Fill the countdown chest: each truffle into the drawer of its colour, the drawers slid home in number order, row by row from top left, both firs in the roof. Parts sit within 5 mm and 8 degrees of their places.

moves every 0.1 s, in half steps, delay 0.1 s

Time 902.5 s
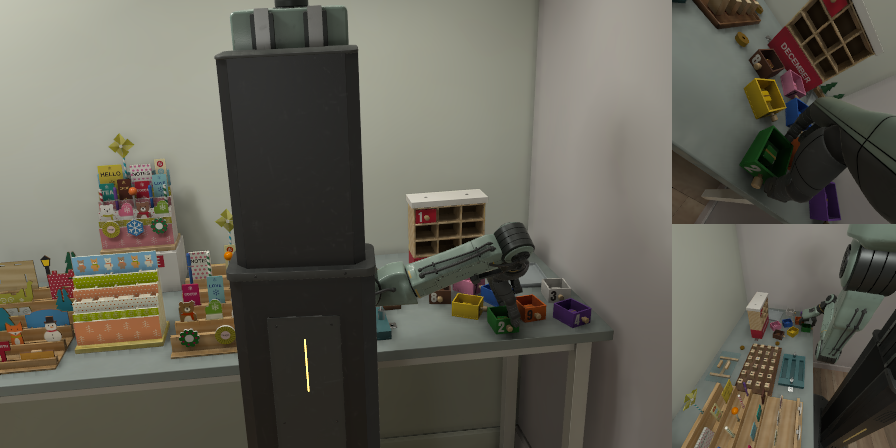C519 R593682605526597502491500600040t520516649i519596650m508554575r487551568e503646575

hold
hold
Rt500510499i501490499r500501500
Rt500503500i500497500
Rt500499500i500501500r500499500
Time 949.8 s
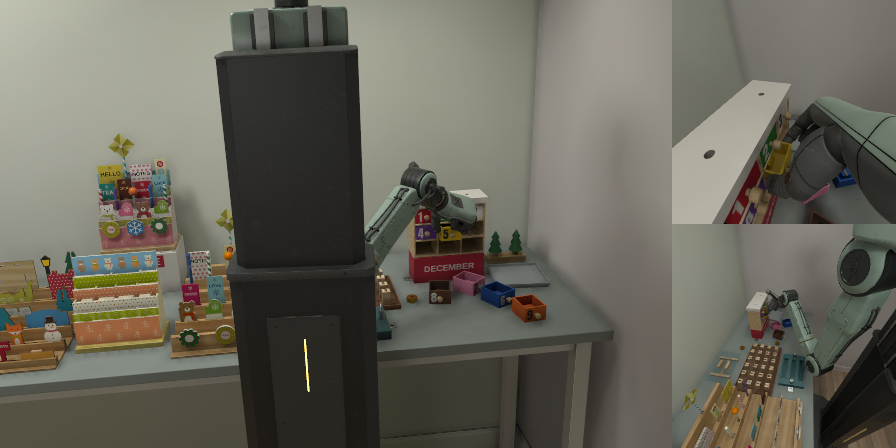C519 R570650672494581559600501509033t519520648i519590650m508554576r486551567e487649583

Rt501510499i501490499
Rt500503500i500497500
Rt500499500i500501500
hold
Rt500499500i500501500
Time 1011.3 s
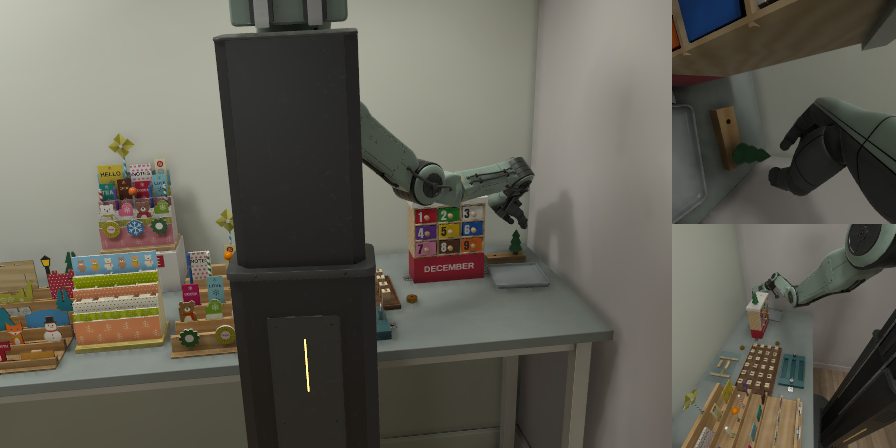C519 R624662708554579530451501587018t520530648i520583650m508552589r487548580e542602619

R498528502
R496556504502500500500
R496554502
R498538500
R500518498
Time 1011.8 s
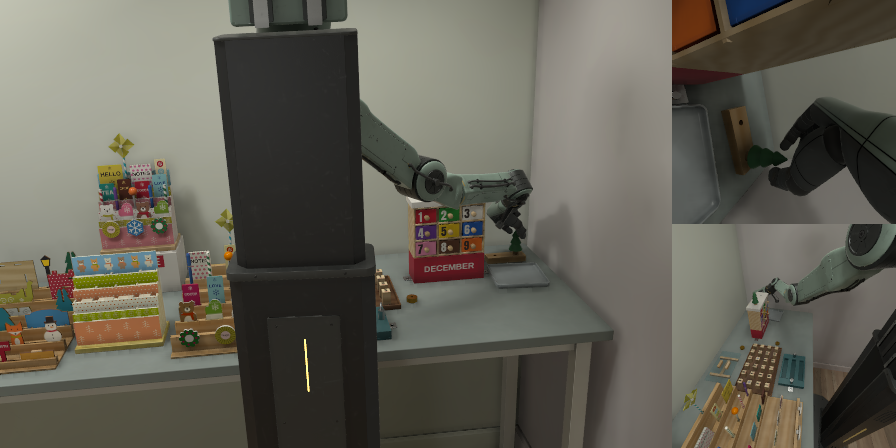C519 R624671708554579530451500587018t520530648i520583650m508552589r487548580e543600620

hold
hold
hold
Rt500501500i500498500
Rt500504500i501495500
hold
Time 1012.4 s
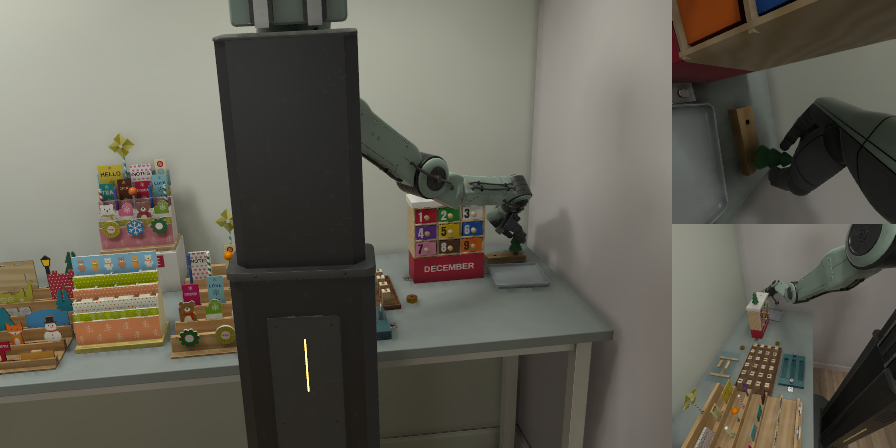C519 R624673708554579530451500587017t520531648i520582650m508552589r487548580e544598620

Rt499504500i500495500
Rt500503500i500495500
Rt500503500i500495500
Rt500503500i501494500
Rt500504500i501494500
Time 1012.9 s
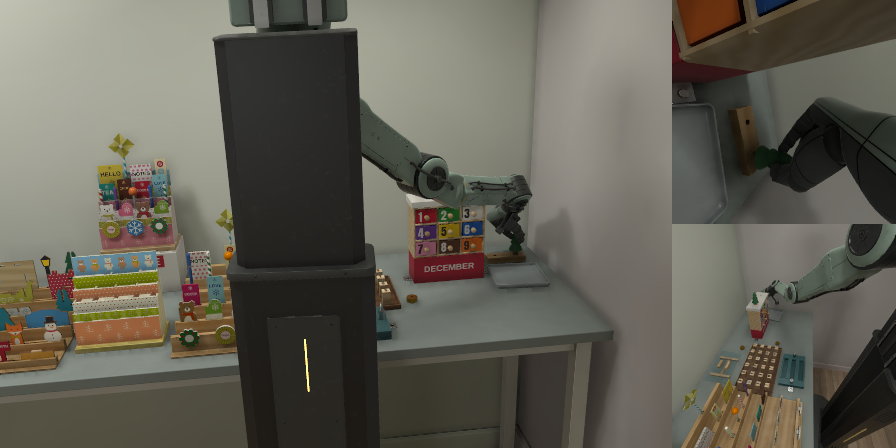C519 R624673708554579530451500587008t520536648i521574650m508552589r487548580e544598620

Rt500501500i500497499
Rt501506498i501494497m500500498r500500498
Rt501510497i502489496m500499496r500500496
R500500500t501512496i502488496
R500496500m500500496r500500496
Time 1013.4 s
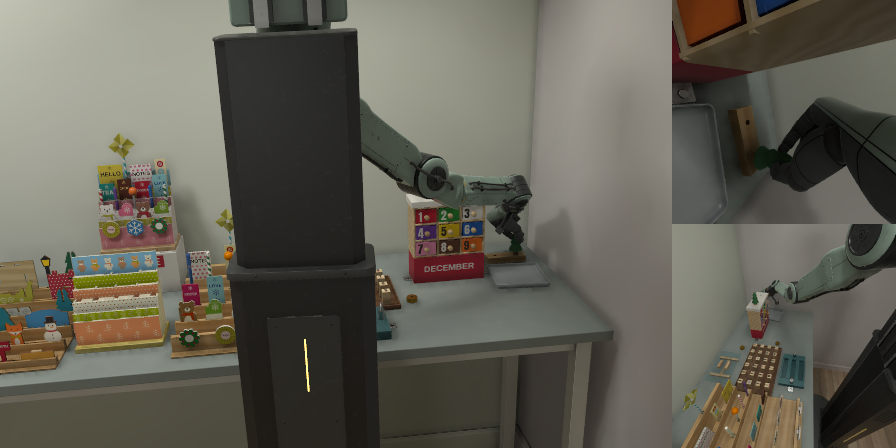C519 R624673708554579530451500587005t520538648i521572650m508552587r487548577e544598620

R500484500m500500496r500500497
R500466500m500500496r500500497
R500442500m500500496r500501497
R500424500500502500500
R498416500500508500500m500500496r500501497
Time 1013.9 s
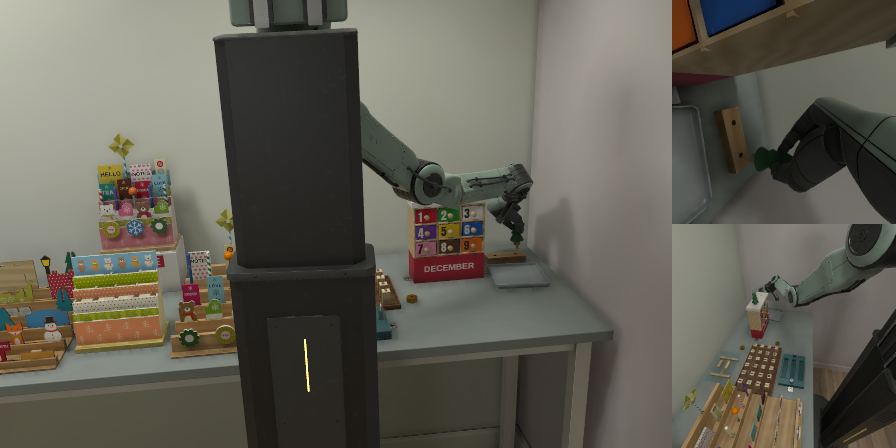C519 R624663708554578530451500587004t520538648i521572650m509552581r487549572e542602619

R500410502500514500500
R498404504498520500500t501510498m500501497r500501497
R498398504498522500500
R494396500500524500500
R486398496500524500500m500501499r500502499
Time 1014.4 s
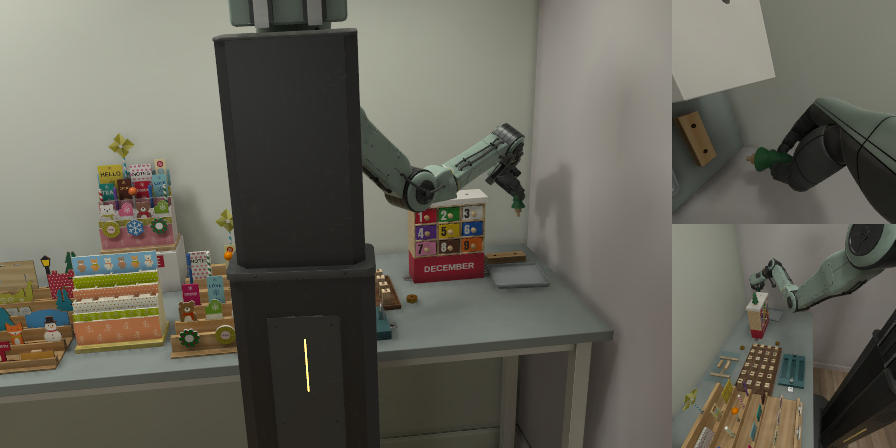C519 R624637708558579521466500594005t519538648i521571650m509553577r487550568e537606619

R472406489500524500500
R455418479500524500500
R437432472500524500500
R423452462500526500500
R413470456498526500500
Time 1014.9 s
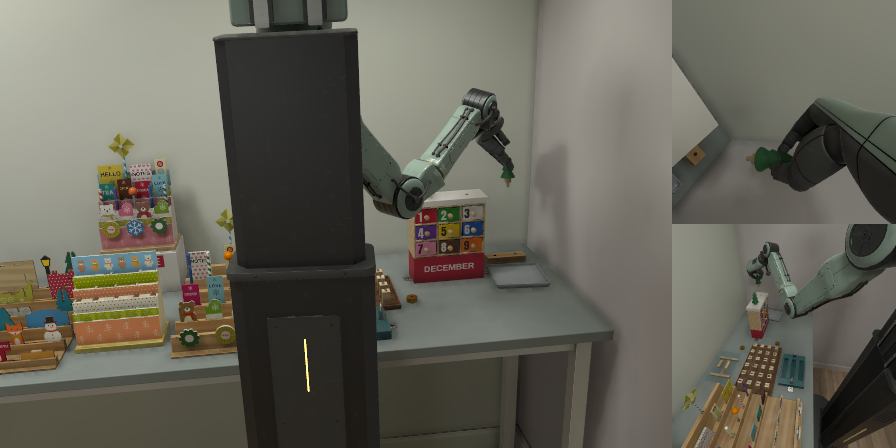C519 R612614702561579508489499599005t519538648i521571650m509554576r487552568e530610620

R409484454498524500500
R411490456498522500500
R417496458498518502500
R429502464498512502500
R449510475
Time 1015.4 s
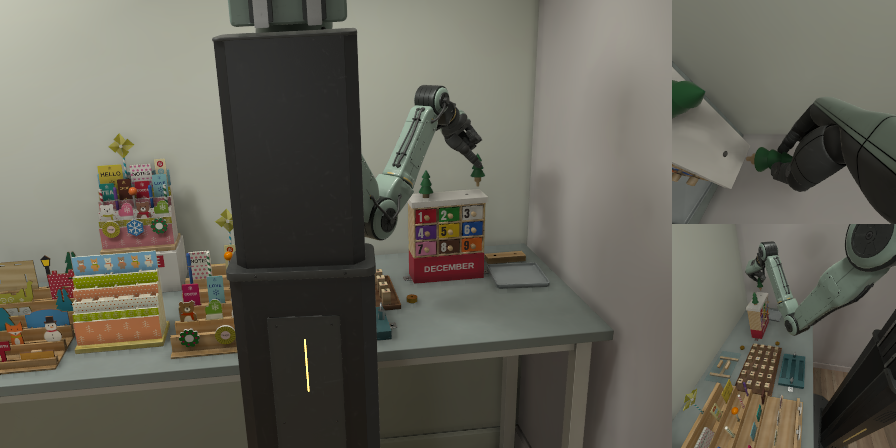C519 R588610689561579495510498600005t519538648i521571650m509554576r487552568e514621615

R470514485496502500500
R486512494
Rt503511497
R500502500500500502500
hold
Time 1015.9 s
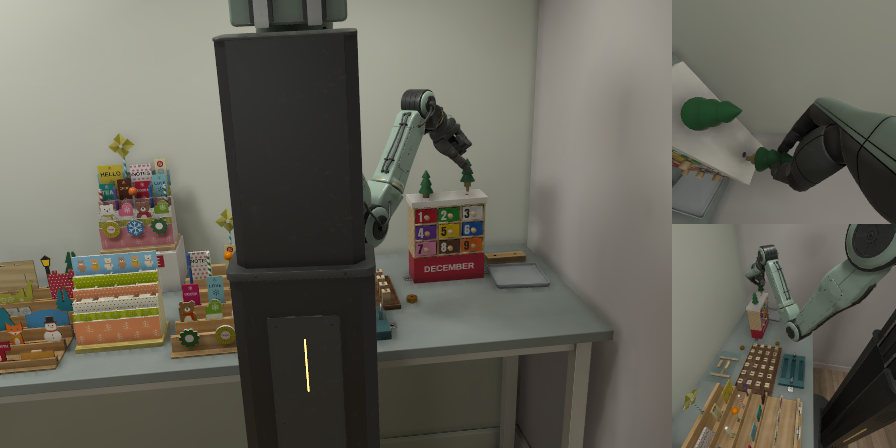C519 R582612686561579493512500599005t520538648i521571650m509554576r487552568e509624612

hold
R500502502506500502500
R500506502510500502500
R500504500508500502500
hold
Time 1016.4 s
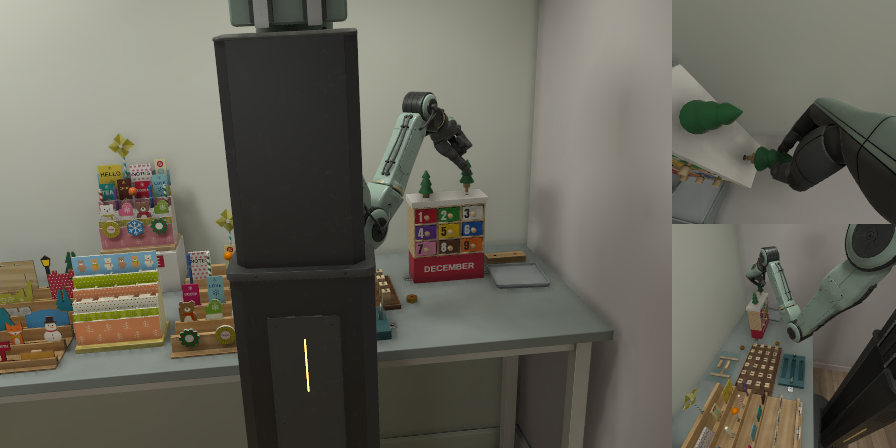C519 R582613686560580497512495599005t520538648i521571650m509554576r487552568e508625611

hold
hold
R502502500500500498500
hold
R500506500
R500508500
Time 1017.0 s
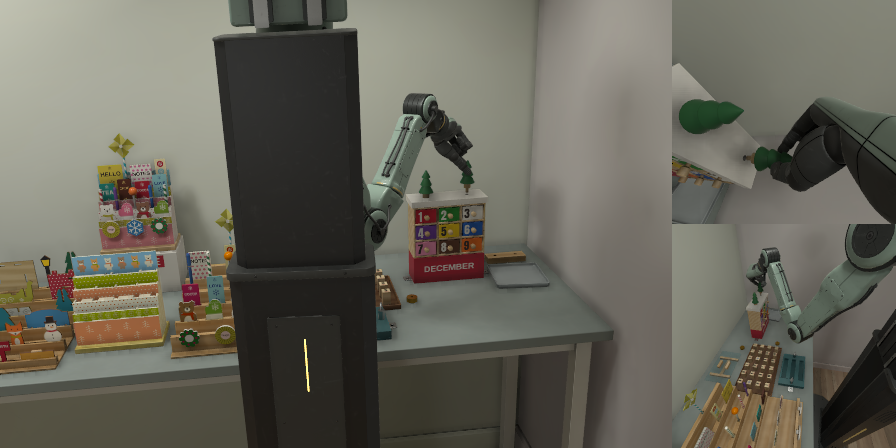C519 R582613686560580498512494599005t520538648i521571650m509554576r487552568e508625610

R500510500
R500510500
hold
hold
hold
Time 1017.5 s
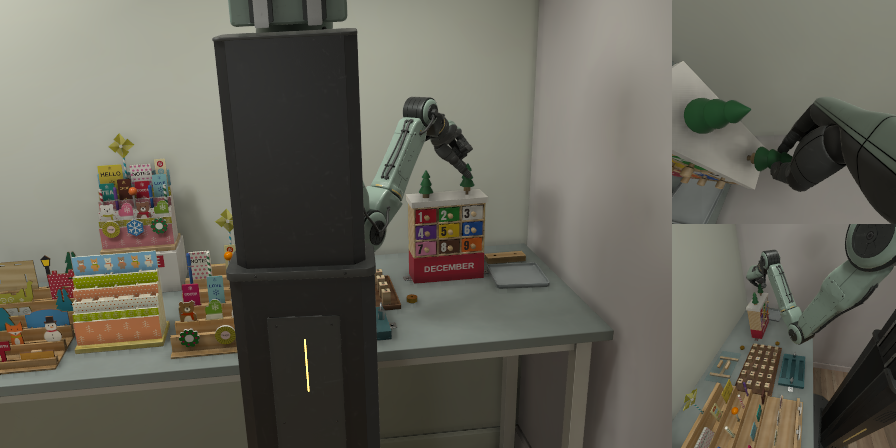C519 R582615686561580498512494599005t520538648i521571650m509554576r487552568e507626609

R500508500
R500514500
R498516498500500498500
R500516498
R500510500
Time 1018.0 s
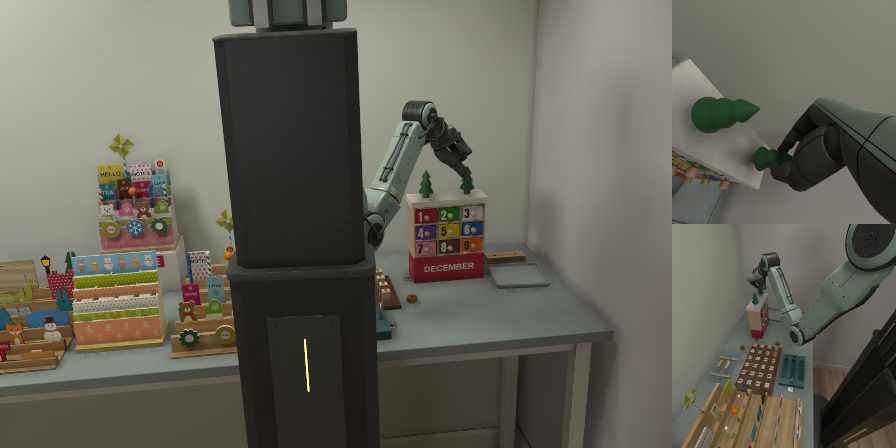C519 R582617686561579498512494599005t520538648i521571650m509554576r487552568e506627608

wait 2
Rt501508498i501492498
Rt500503499i500497499
Rt500499500i500501500
R502504500
Rt501499500
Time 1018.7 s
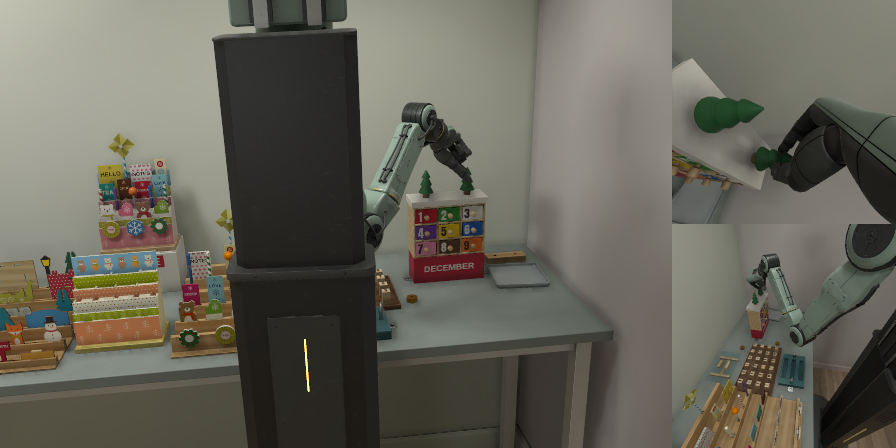C519 R582618686561579498512494599007t519537648i521573650m509554576r487552568e505627607

Rt501499500i500501500
Rt501497500i500502500
Rt501493500i499508499m500499503r500498503
Rt500491500i498509499m500497505r500499506
Rt500495500i499507500m500499508r500499506
R500498500t500499501i500502501m499500507r500499507
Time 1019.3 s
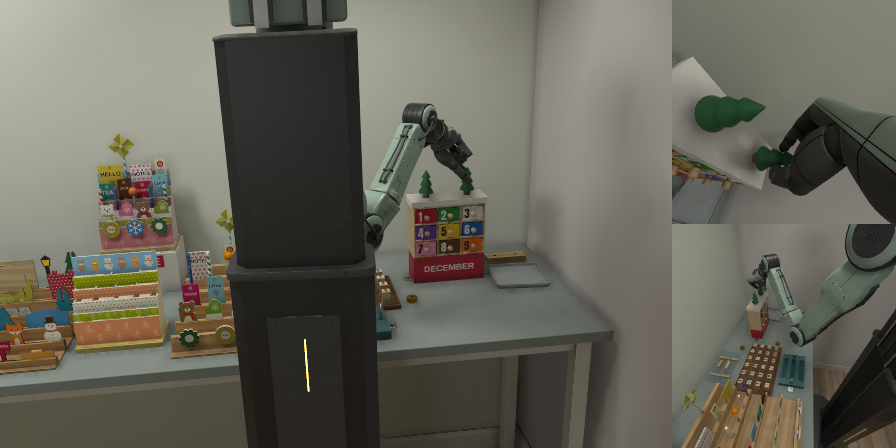C519 R582618686561579498512494599016t520531648i520580649m509552579r487550570e505627607

R500488500m499501507r500499506
R500472500m499501505r500498505
R498452500t500501500m500500503
R500432500m500500502
R500416500
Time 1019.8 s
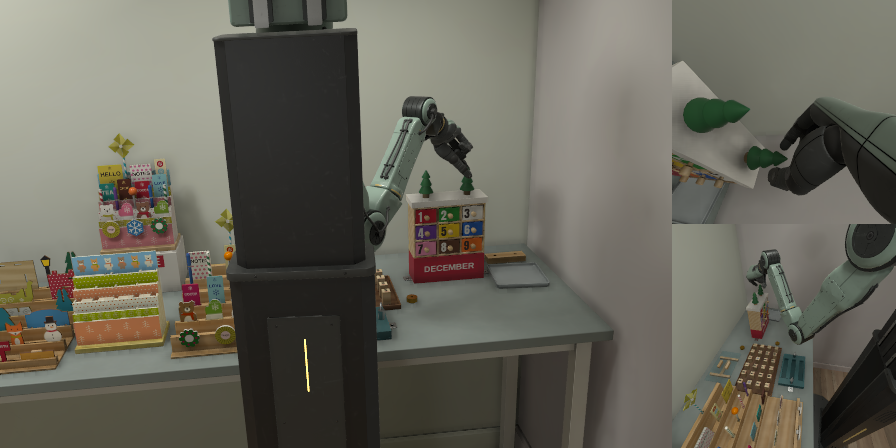C519 R582612686561579498511494599019t520530649i520583650m508552588r487548579e508625610

R500404500
R500414500
R500432500
R500464500
R500488500
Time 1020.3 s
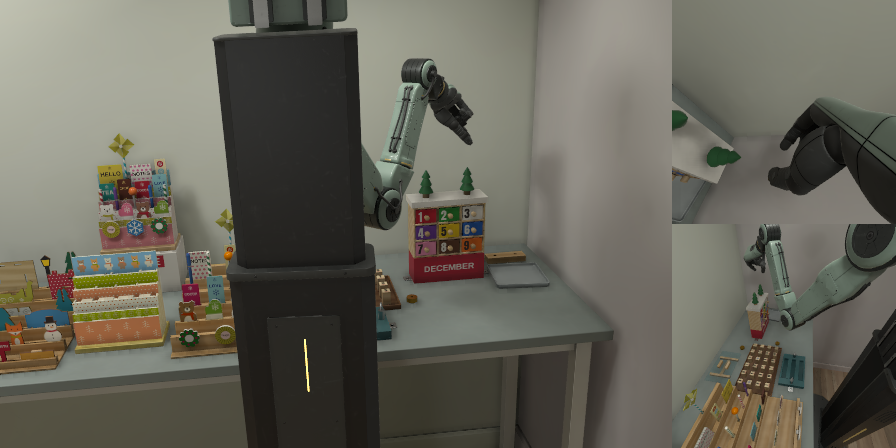C519 R582590686561579498511494599018t520530649i520583650m508552589r487548579e518616622

hold
hold
hold
hold
hold
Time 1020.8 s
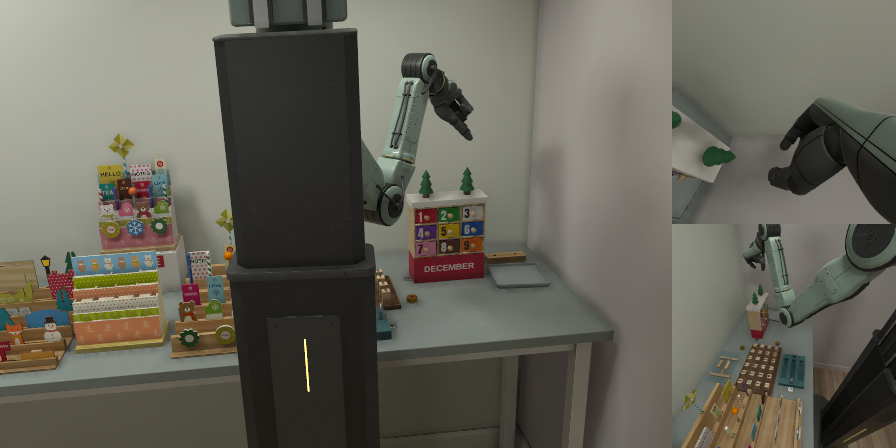C519 R582588686561579498512494599018t520530649i520583650m508552589r487548579e519615623

hold
hold
hold
hold
hold
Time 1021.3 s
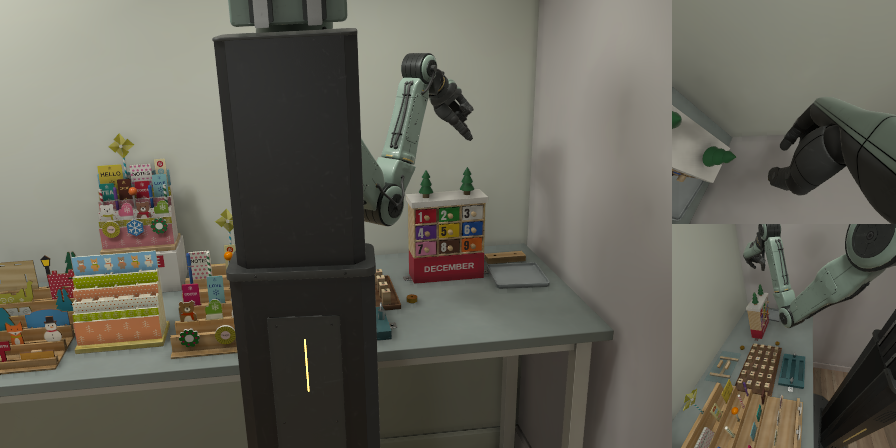C519 R582588686561579498512494599018t520530649i520583650m508552589r487548579e519615623

done
